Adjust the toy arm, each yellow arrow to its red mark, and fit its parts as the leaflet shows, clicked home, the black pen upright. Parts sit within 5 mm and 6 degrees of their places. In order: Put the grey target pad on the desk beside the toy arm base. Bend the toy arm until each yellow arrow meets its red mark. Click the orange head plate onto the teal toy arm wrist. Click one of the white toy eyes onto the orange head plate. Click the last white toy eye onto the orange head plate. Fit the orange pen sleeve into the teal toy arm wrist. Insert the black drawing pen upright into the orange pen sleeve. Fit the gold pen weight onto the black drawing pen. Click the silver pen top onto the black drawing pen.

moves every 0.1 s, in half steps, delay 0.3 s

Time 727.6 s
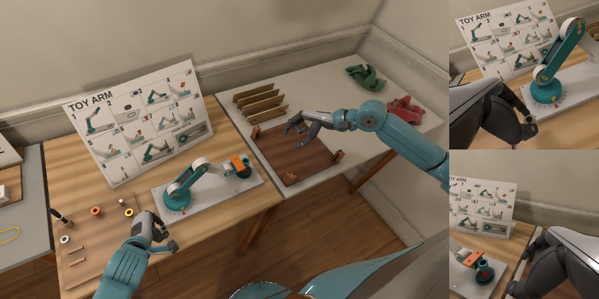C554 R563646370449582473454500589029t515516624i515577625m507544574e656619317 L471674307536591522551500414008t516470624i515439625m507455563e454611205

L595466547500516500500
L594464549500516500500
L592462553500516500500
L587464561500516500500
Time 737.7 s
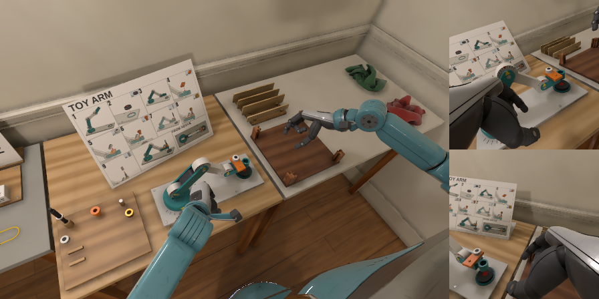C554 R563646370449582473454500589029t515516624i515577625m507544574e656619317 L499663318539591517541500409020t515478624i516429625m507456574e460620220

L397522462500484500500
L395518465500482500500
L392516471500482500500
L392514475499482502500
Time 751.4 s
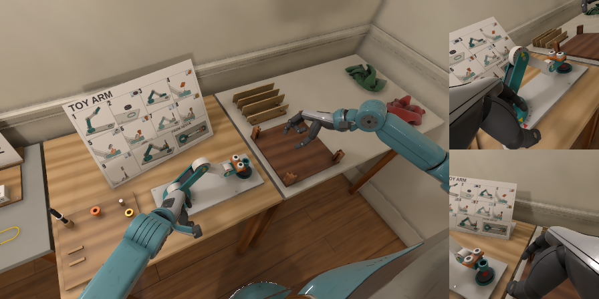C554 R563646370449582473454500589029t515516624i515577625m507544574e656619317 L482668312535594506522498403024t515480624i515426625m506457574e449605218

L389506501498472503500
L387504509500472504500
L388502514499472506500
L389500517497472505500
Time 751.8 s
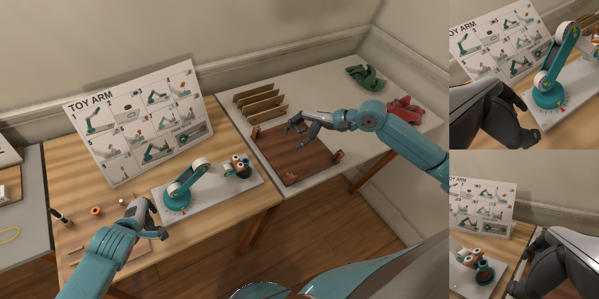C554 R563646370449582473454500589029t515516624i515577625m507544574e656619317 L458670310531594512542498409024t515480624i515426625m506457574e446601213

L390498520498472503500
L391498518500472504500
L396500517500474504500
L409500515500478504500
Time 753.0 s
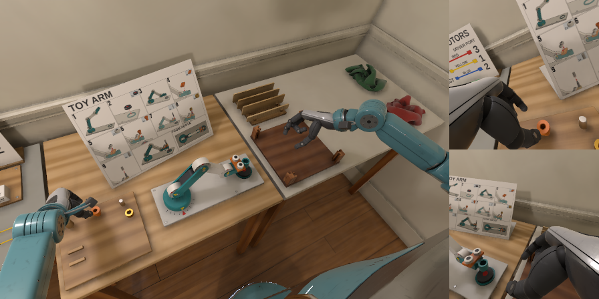C554 R563646370449582473454500589029t515516624i515577625m507544574e656619317 L412670317519596520573499432024t515480624i515426625m506457574e447601227

L509540508
L510544510502500501500
L507540508
L504532505
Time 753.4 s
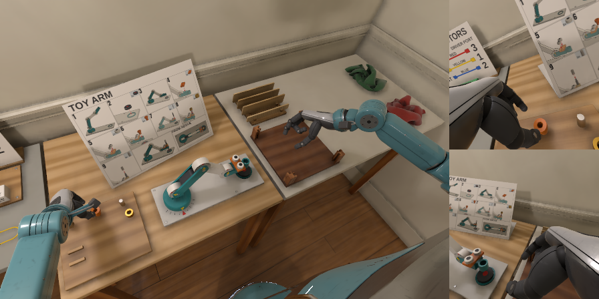C554 R563646370449582473454500589029t515516624i515577625m507544574e656619317 L413673318519596520573499432024t515480624i515426625m506457574e448602228

L503518502
hold
hold
hold
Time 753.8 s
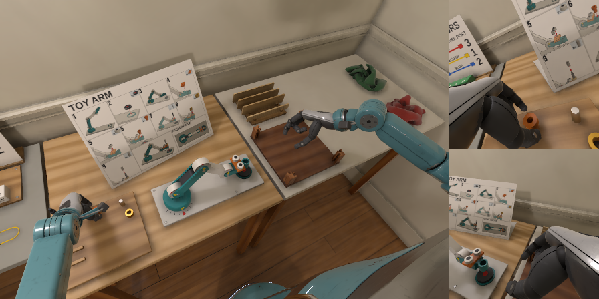C554 R563646370449582473454500589029t515516624i515577625m507544574e656619317 L415681320519596521573500432024t515480624i515426625m506457574e451607232

Lt500496500i500505500
hold
Lt500496500i500505500
Lt500497500i500505500
Lt499497500i500505500
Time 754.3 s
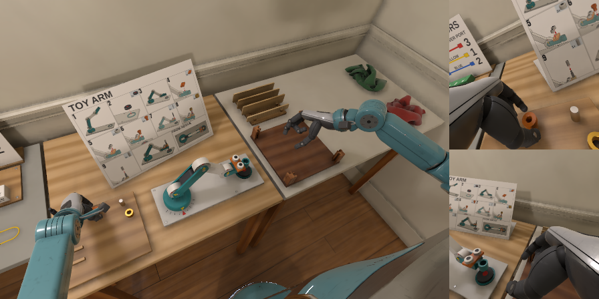C554 R563646370449582473454500589029t515516624i515577625m507544574e656619317 L415681320519596521573500432019t516477624i515429625m506457574e451607232

Lt499497500i500505500
Lt499497500i500506500
Lt500501500i500503500
L500492500t501495499i501506498m500500499
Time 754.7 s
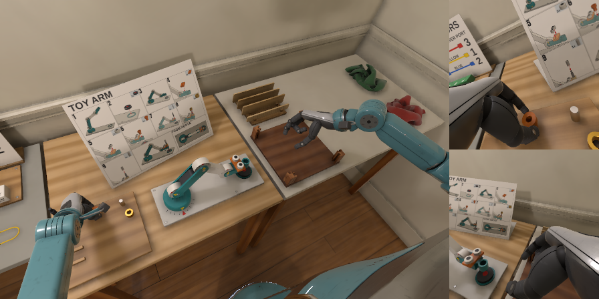C554 R563646370449582473454500589029t515516624i515577625m507544574e656619317 L415681320519596521573500432014t515474624i515434626m506457574e451607232

L500478500t502489497i502510496m500500497
L497466501t502483496i502514495
L497464501m500500497
L500472500m500500497
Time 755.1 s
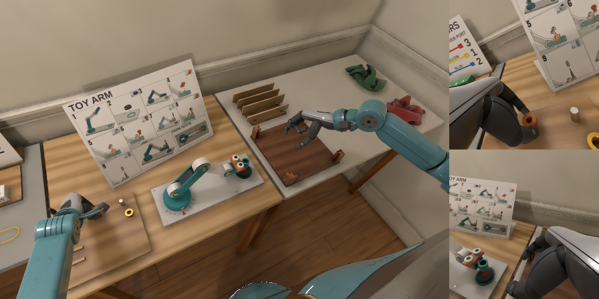C554 R563646370449582473454500589029t515516624i515577625m507544574e656619317 L415680320519596521573500432013t515474624i515437625m506457574e451606232

Lm500500497
Lm500500497
hold
Lm500500497
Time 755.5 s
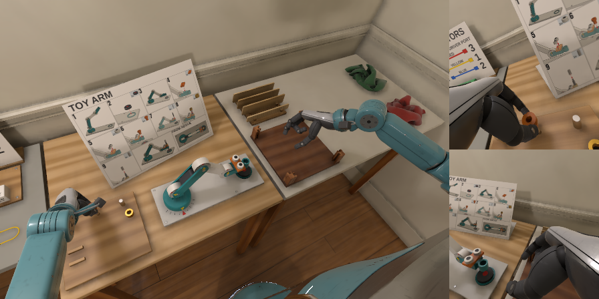C554 R563646370449582473454500589029t515516624i515577625m507544574e656619317 L414674320519596521573500432011t515472624i515437625m506456569e449604229

L502496501
L500482500m500500497
L503464499
L514446496
L533440494500502500500m500499498
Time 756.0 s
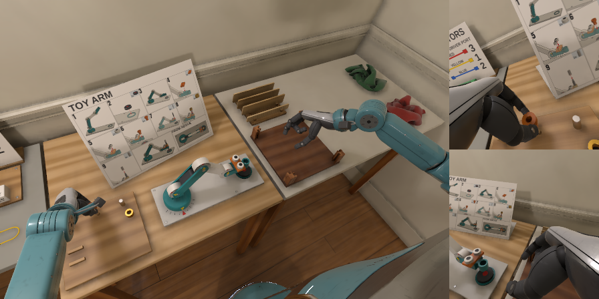C554 R563646370449582473454500589029t515516624i515577625m507544574e656619317 L415673320519596521573500432011t515472624i515437625m507456566e449604229

L565460487498504499500
L593488479498506499500
L605502477500508500500e498498460
L609504479501508498500
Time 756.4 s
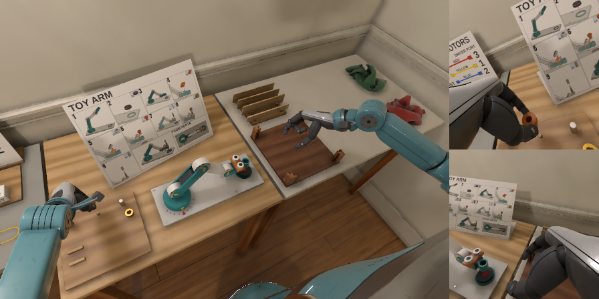C554 R563646370449582473454500589029t515516624i515577625m507544574e656619317 L418664319519596521573501432011t515472624i515437625m507456564e446600224

L609504479499508497500
L609504479498508499500
L608502484500508500500
L610500489501508498500
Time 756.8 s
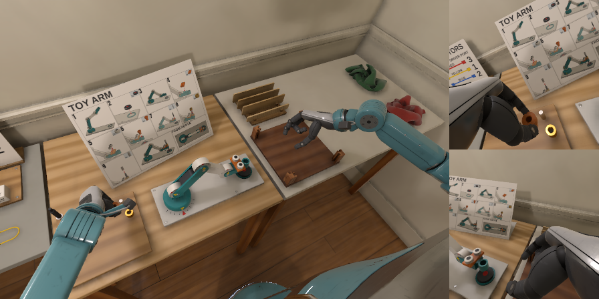C554 R563646370449582473454500589029t515516624i515577625m507544574e656619317 L441662314520596520569500428011t515472624i515437625m507455563e446600215

L609498495498508499500
L609496503498508499500
L609494511500508500500e522536538
L606490519500508500500
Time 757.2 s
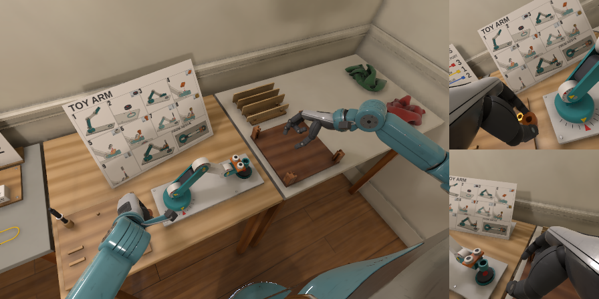C554 R563646370449582473454500589029t515516624i515577625m507544574e656619317 L464662311521596519565500424011t515472624i515437625m507455563e449606214

L606486528500508500500
L605484535498508499500
L601482541500508500500
L598480547500508500500e548528581
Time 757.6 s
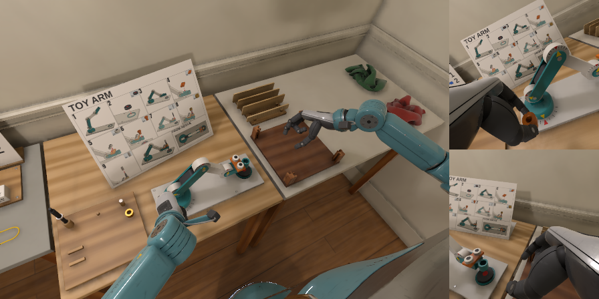C554 R563646370449582473454500589029t515516624i515577625m507544574e656619317 L484661313522596518562501421011t515472624i515437625m507455563e453612221

L595482552500508500500e551520584
L590482556500508500500e556514583
L581484567500508500500e561508583
L573486578500508500500e561498583
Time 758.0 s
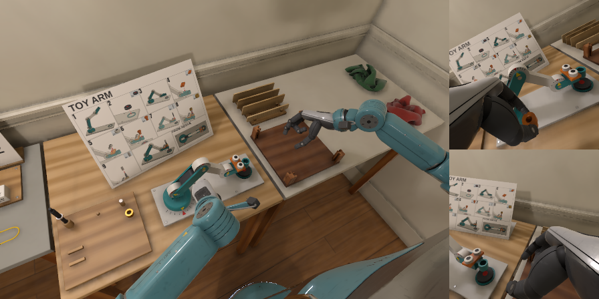C554 R563646370449582473454500589029t515516624i515577625m507544574e656619317 L508657323523596516556500417011t515472624i515437625m507455563e465621240

L556492592501508498500e556488580
L539496601501508498500
L523500605501508498500
L514504605502508501500
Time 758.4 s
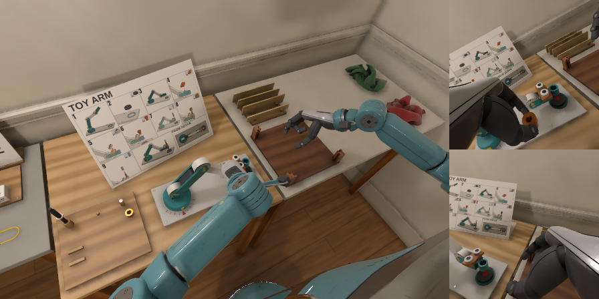C554 R563646370449582473454500589029t515516624i515577625m507544574e656619317 L523654335523596514552500415011t515472624i515437625m507455563e475621254

L507520585502506501500
L503536559503504499500
L499540530
L497534510
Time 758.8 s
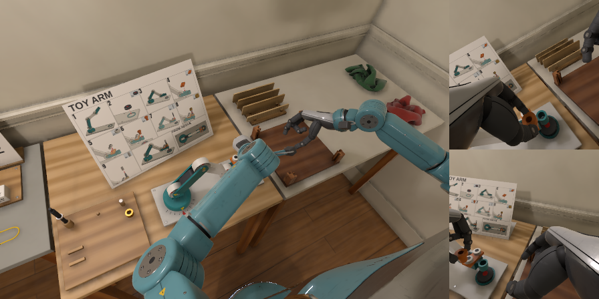C554 R563646370449582473454500589029t515516624i515577625m507544574e656619317 L529654356524596513547500412011t515472624i515437625m507455563e486616269

L497524501
L498514499
hold
hold
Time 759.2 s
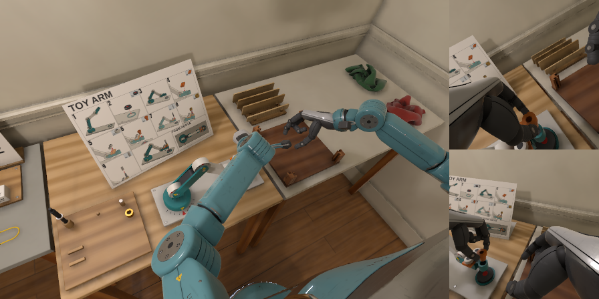C554 R563646370449582473454500589029t515516624i515577625m507544574e656619317 L530661364525596513545500411011t515472624i515437625m507455563e492615273

hold
hold
hold
L498500499
hold
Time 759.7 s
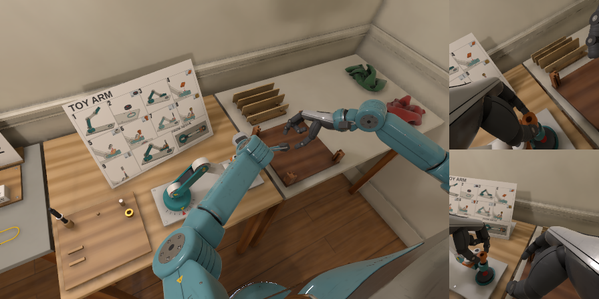C554 R563646370449582473454500589029t515516624i515577625m507544574e656619317 L530663364525596513546500411011t515472624i515437625m507455563e492616272

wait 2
L499504502496500500500
L499510502493500500500
L502512501495500501500
L502512501
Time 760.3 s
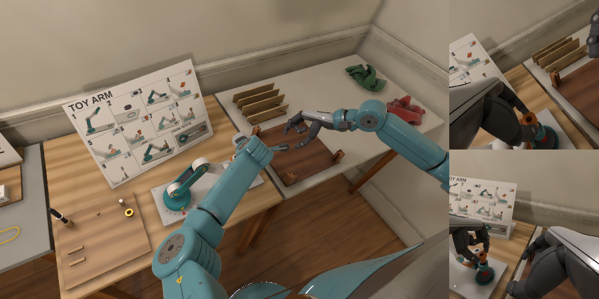C554 R563646370449582473454500589029t515516624i515577625m507544574e656619317 L529663364525596512546499411011t515472624i515437625m507455563e492616272

L500510500
hold
hold
hold
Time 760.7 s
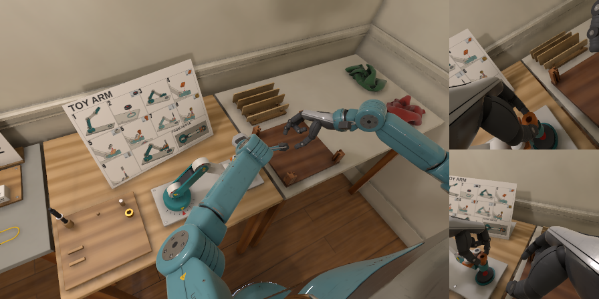C554 R563646370449582473454500589029t515516624i515577625m507544574e656619317 L529666364524596510546498411011t515472624i515437625m507455563e494616273

L500506500
L500512500
L500516500
L498514499
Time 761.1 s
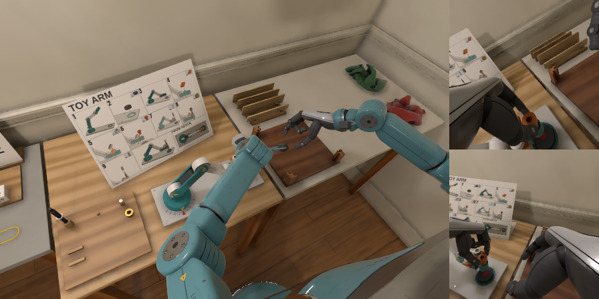C554 R563646370449582473454500589029t515516624i515577625m507544574e656619317 L529666364524596510546498411011t515472624i515437625m507455563e494616273

L498514499
L499514502e501498503
L500510500
L500506500
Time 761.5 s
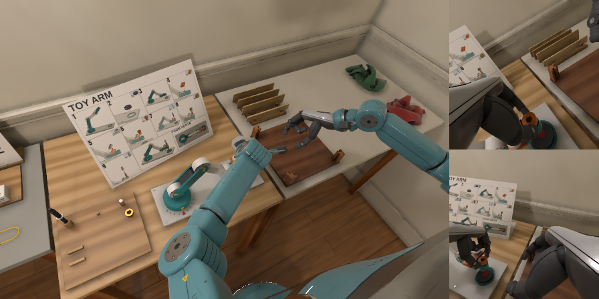C554 R563646370449582473454500589029t515516624i515577625m507544574e656619317 L529669364524596510546498411011t515472624i515438625m507455563e494617272

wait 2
L500500500
L500496500
L500494500
L500492500
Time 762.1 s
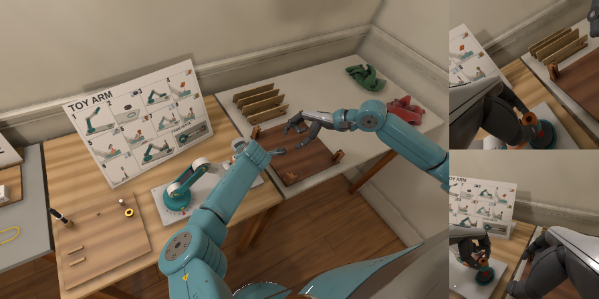C554 R563646370449582473454500589029t515516624i515577625m507544574e656619317 L529670364524597510546498411011t515472624i515437625m507455563e494616273

hold
hold
hold
Lt500492498i501506498
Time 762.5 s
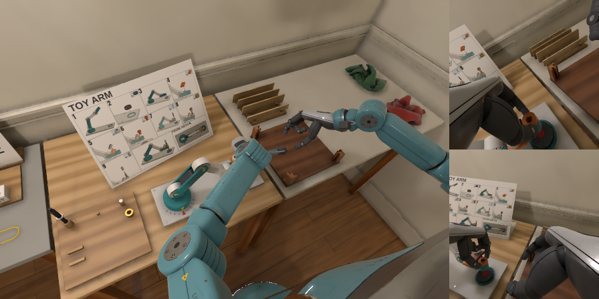C554 R563646370449582473454500589029t515516624i515577625m507544574e656619317 L529669364524596510546498411012t515473624i515437625m507455563e494616273

Lt500499500i500501500
Lt500501500i500499500
Lt500502500i500499500
Lt500502500i500498500
Lt500502500i500497500
Lt500505500i500494500m500501504
Lt500504500i500494500m500501506
Lt500502500m500500507
Lm500500506
L498490499m500500505
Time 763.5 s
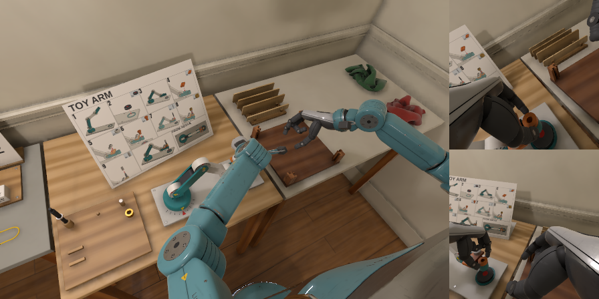C554 R563646370449582473454500589029t515516624i515577625m507544574e656619317 L529669364524596510546498411019t515478624i515431625m507456565e494616273

L492474498m500500504
L489456482500498500500
L489446459500496500500
L490446432501494498500
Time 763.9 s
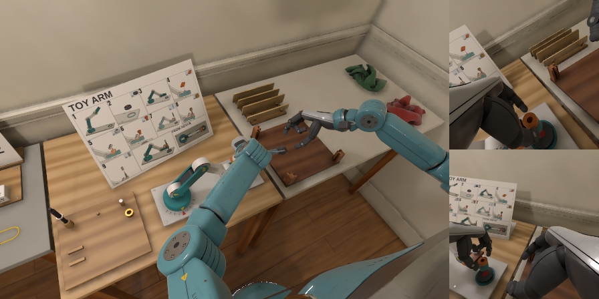C554 R563646370449582473454500589029t515516624i515577625m507544574e656619317 L529667364524596510546498411022t515479624i515428625m507456572e493616273

L493452411501494498500e445516450
L493460399501494498500e447516444
L484464399501492498500e449516441
L466470402502490497500e446514433
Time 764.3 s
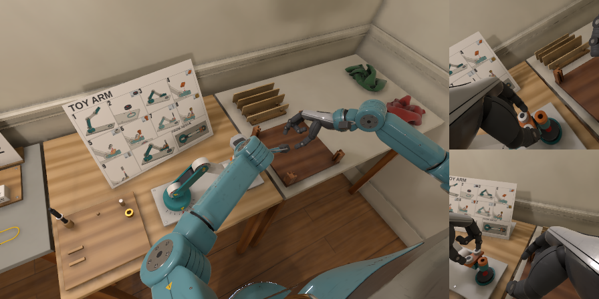C554 R563646370449582473454500589029t515516624i515577625m507544574e656619317 L527656354525596512549498413022t515479624i515428625m507456574e483618265

L447480407502490497500e440506424
L428490420501492498500
L414500433499492497500
L406506442499492497500
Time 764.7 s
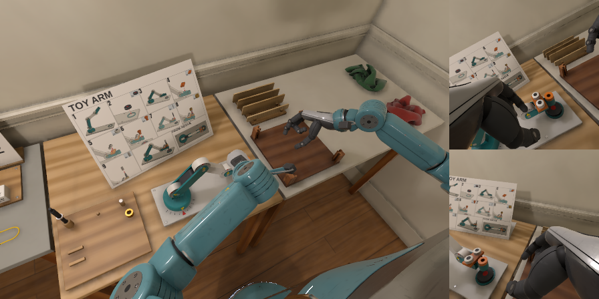C554 R563646370449582473454500589029t515516624i515577625m507544574e656619317 L523650336525596515553499415022t515479624i515428625m507456574e475620255

L403510449501492498500
L401510452501492498500e443460410
L399508456502492497500e447450415
L396506461502492497500e454446419
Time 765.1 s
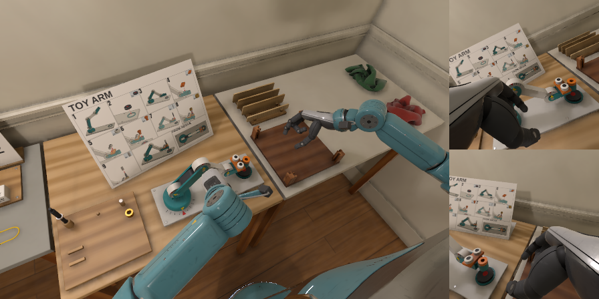C554 R563646370449582473454500589029t515516624i515577625m507544574e656619317 L506649321526595518558499419022t515479624i515428625m507456574e462619237

L394508467502492497500e464446426
L393504473503492499500e471444435
L392502475503492499500
L391500481503492499500
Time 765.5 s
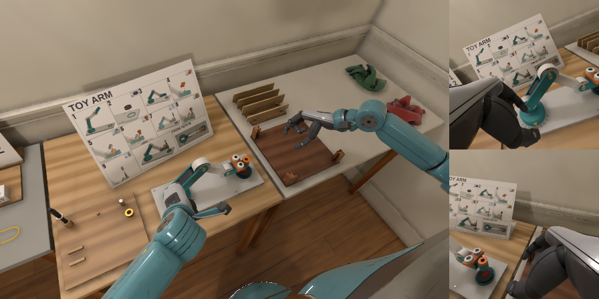C554 R563646370449582473454500589029t515516624i515577625m507544574e656619317 L483651311527594521563499422022t515479624i515428625m507456574e449606215

L391500486502492497500
R493508500498500503500 L390498490502492497500
R483518502495500509500 L390496495503492499500
R468534500491500516500 L389496497503492499500
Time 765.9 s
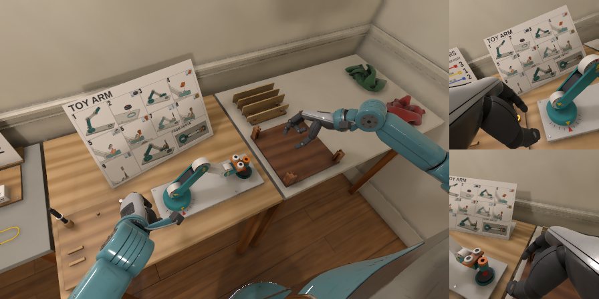C554 R563646370449582473454500589029t515516624i515577625m507544574e656619317 L460651307527593524567500426022t515479624i515428625m507456574e445596206

R453550501489500524500 L390496499503492499500
R440564500486500529500 L389496497503490499500
R435570502484500532500 L391496497504490498500
R432570498485502531500 L391496497502492497500
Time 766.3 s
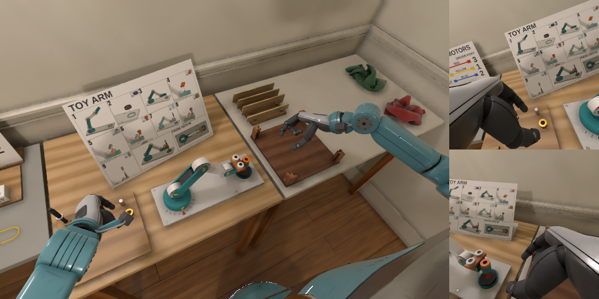C554 R560649370444578471454500589029t515516624i515577625m507544574e653621316 L440651306527592527571500429022t515479624i515428625m507456574e444592204

R434566495487502527500 L390496499501492498500
R439558490489500519500 L394494499503492499500
R446546485494500510500 L403496497503492499500
R456534484499502506500 L419498497
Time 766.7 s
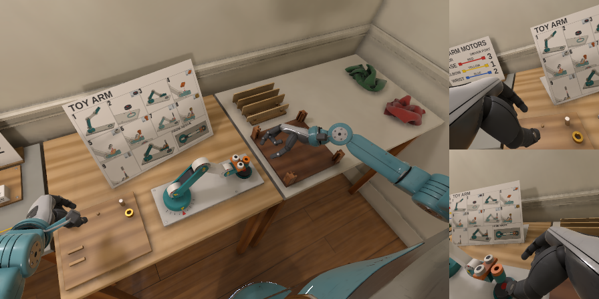C554 R546663370429560463453500589029t515516624i515577625m507544574e640629313 L417650306527591530575499434022t515479624i515428625m507456574e443590207

R466526483 L439498497502496501500
R477518487500500500500 L463498500
R488508493 L484500500
hold
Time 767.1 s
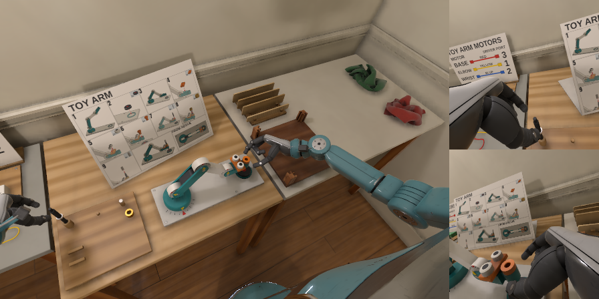C554 R533673366423550460454500589029t515516624i515577625m507544574e626634310 L395649305527590533578499438022t515479624i515428625m507456574e443593217

hold
hold
L507518504i500501500
L514538512t501495500i501503500
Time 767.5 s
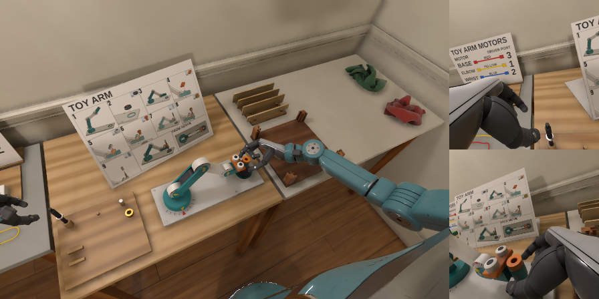C554 R531675365423550460454500589029t515516624i515577625m507544574e624634310 L392648305526590534579500438022t515479624i515428625m507456574e443594219

L519552520t501498500i500501500e507518520
L518554522t501498500i500501500
L515550518t500494499i500506499m500500499
L512542511t500499500i500499500m499500500
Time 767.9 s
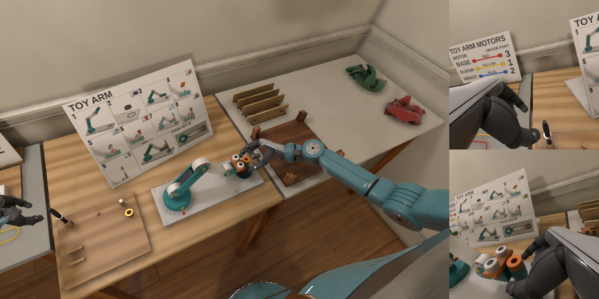C554 R531675365423550460454500589029t515516624i515577625m507544574e624634310 L393654307526590534579500438019t515476624i516430625m507456574e444596221

L506522506t500495499i500504499m500500499
Lt500502501i500499501m500500501
L500500500t500498500i500502500m500501500
Lt499503501i499499501m500500501
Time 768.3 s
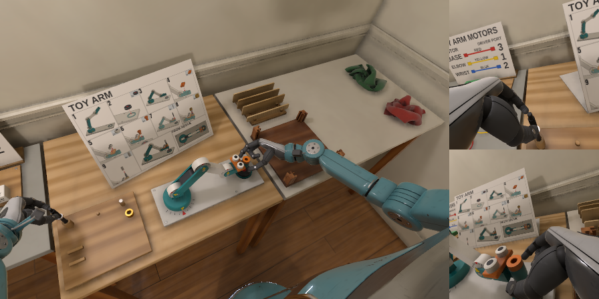C554 R531675365423550460454500589029t515516624i515577625m507544574e624634310 L396663310526590534579500438014t515473624i516432625m506456574e446600225

Lt500502500
Lt500495500i500504500
Lt500494500i500506500
Li500506500
Lt500495500i500505500
Lt500495500i501506500
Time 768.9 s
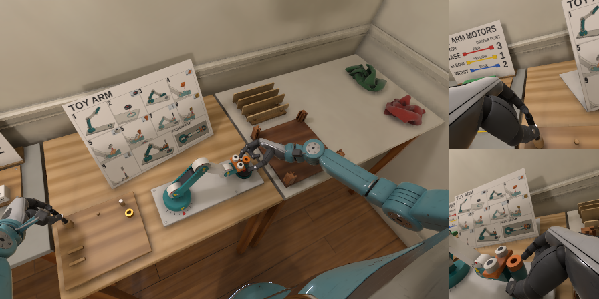C554 R531675365423550460454500589029t515516624i515577625m507544574e624634310 L397663310526590534579500438012t515472625i515434626m506456574e446600225

Lt500495500i501506500
Lt500495500i501506500
Lt500496499i500504499
L500502500t500492497i501508497m500500497
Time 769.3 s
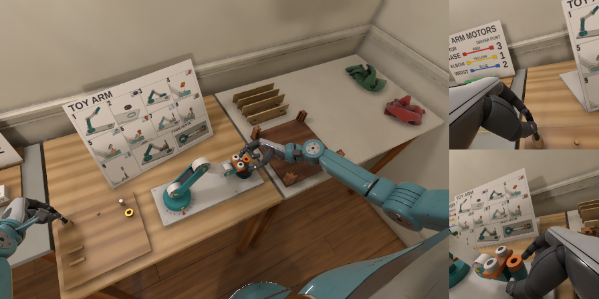C554 R531675365423550460454500589029t515516624i515577625m507544574e624634310 L397663310526590534579500438002t515466625i516441626m506456574e446600225

Lt501487495i502513495
L500494500t501487495i502513495m500500497
L500482500t501486495i502514495m500500497
L500466500m500500497
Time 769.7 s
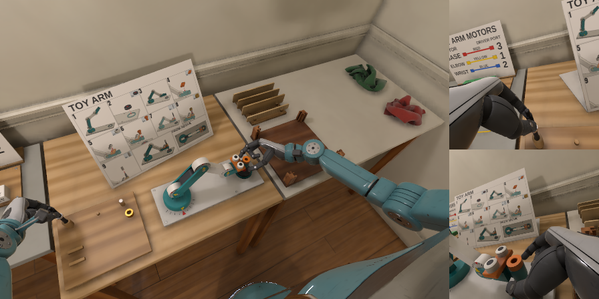C554 R531675365423550460454500589029t515516624i515577625m507544574e624634310 L396663310526590534579500438001t515465625i516442626m506456574e446600225

L500456500m500500497
L500454500
L500462500m500500497
L500476500
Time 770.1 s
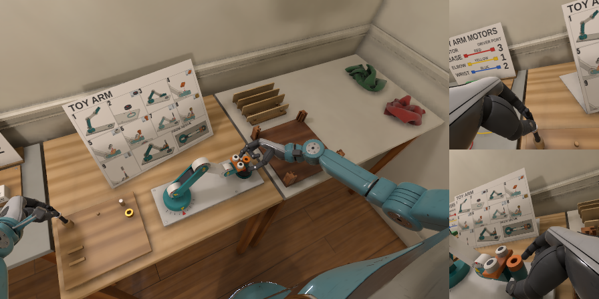C554 R531675365423550460454500589029t515516624i515577625m507544574e624634310 L396660310526590534579500438000t515464624i516443626m507456570e445599223

hold
Lm500500497
hold
hold
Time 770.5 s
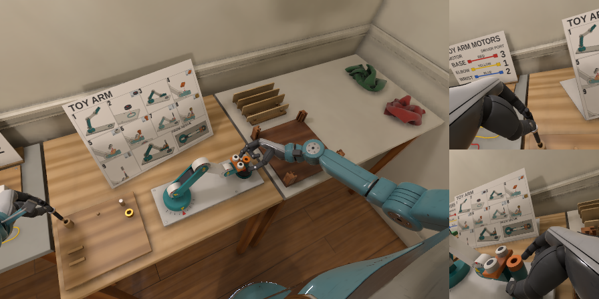C554 R531675365423550460454500589029t515516624i515577625m507544574e624634310 L396652310526590534579500438000t515464624i516443626m507456566e444595221

R502502501499500502500t500505500i500495500 L507486504
L517474510
R501500498499500502500t500505500i500495500 L542478524500504500500
Rt500504500i500495500 L568492539500508500500
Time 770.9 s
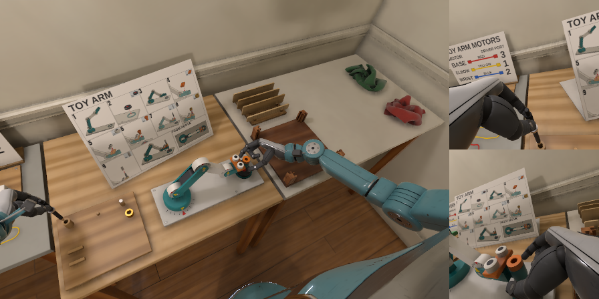C554 R531675365423550460454500589029t515516624i515577625m507544574e624634310 L396652310526590534579500438000t515464624i516443626m507456564e444595221

R500500500t500504500i500495500 L587504550500510500500
Rt500504500i500495500 L593506551500510500500
Rt500504500i500495500 L595504552500508500500e505510519
Rt500504500i500495500 L595504552500508500500e506512526
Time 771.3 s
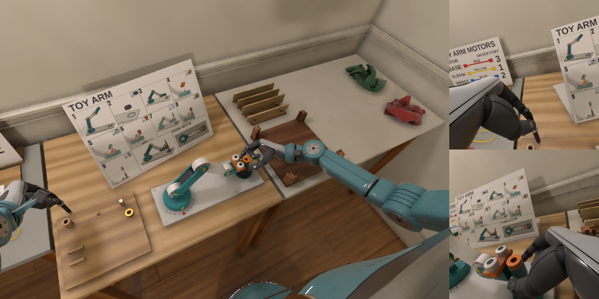C554 R531675365423549460454500589020t515522624i515570625m507544574e624634310 L407648316527590533577500436000t515464624i516443626m507456564e444595220

Rt500505500i500495500 L595504555501510498500e509516533
Rt500499500i500495500 L595506555499510497500
Rt500503499i500497499 L594502554500510500500
Rt500509498i501493498m500500498 L595502552500510500500
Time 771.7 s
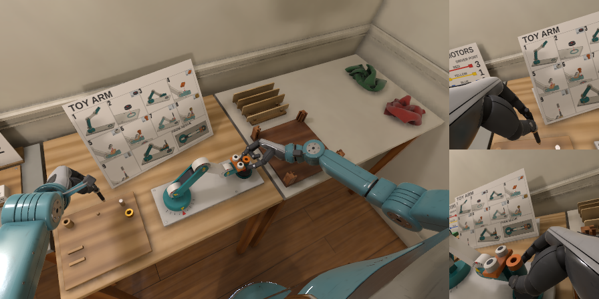C554 R531675365423549459454500589013t515526625i515564626m507544574e624634310 L427649327529591531573501431000t515464624i516443626m507456564e445598225

R500498500t501515496i502489496m500500497 L595498552500510500500
R500494500t501515496m500500497 L595494552500510500500
Rt501515496i502488496m500500497 L596488550500510500500
Rm500500497 L594482549500508500500
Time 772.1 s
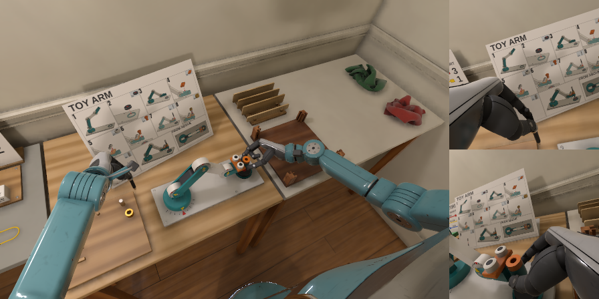C554 R531675365423549459454500589013t515526624i515563625m507544573e624634310 L444650337531590529568500427000t515464624i516443626m507456564e448601232

R500498500i502487496m500500497 L594476549500508500500e526504556
Rm500500497 L595472547500510500500e526498559
L595472543500510500500e530498556
Rm500500497 L597472539500510500500
